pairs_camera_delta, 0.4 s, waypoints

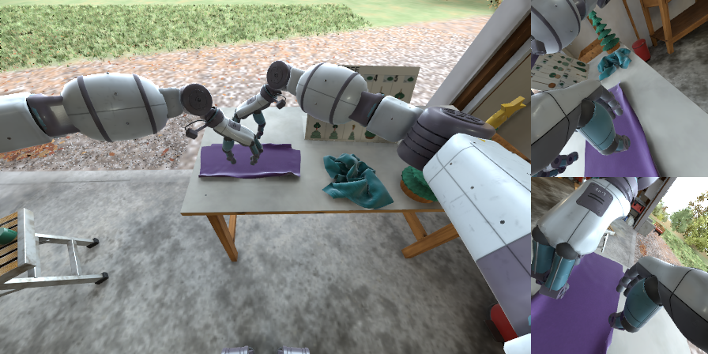R -66 -175 754, -2 62 78, -100 -7 3, 50, tips 22 23 153, 30 93 154, 6 93 154. L -82 -63 676, 0 61 79, -100 3 -3, 50, tips 21 -23 153, 30 -93 155, 6 -93 155. Base. Head 0 52. Camera 563, 0 -62 -78

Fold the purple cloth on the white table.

R: position x=-8 y=+1 z=+2 rotation rx=+0.4 ry=-1.9 rz=-2.5 grip=-1 thumb thumb_x=+0 thumb_y=+0 thumb_z=+0 | L: position x=+8 y=+1 z=+2 rotation rx=-0.1 ry=+2.1 rz=+2.6 grip=-1 thumb thumb_x=+0 thumb_y=+0 thumb_z=+0 index index_x=+0 index_y=+0 index_z=+0 middle middle_x=+0 middle_y=+0 middle_z=+0 | base forward=+0 left=+0 turn_left=+0.0 | head pan=-0.8 tilt=-0.7
